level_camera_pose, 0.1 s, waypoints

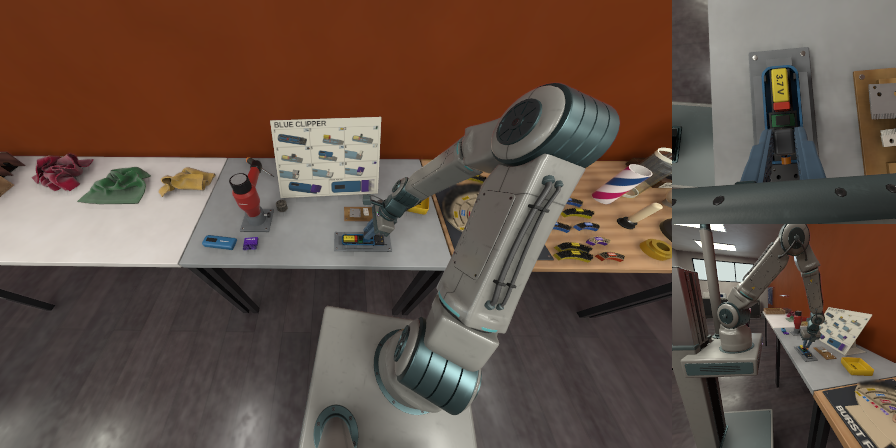R 113 666 448, -40 92 0, 1 1 100, 21. Base. Camera 729, 0 81 59, 100 0 0
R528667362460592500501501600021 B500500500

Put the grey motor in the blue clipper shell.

R528667362460592500501501600000
